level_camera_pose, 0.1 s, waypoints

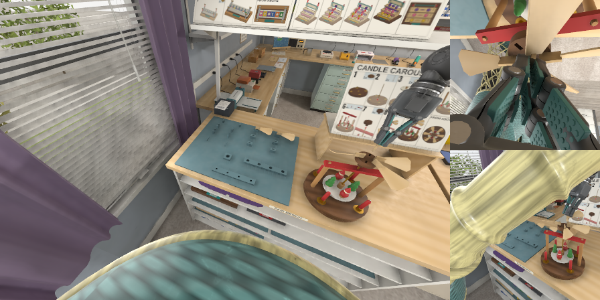R 504 342 373, -35 87 -35, 71 0 -71, 4. Camera 661, 0 72 69, 100 0 0
R626586343465587465571500429004

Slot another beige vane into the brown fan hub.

R626587343465587465571500429000
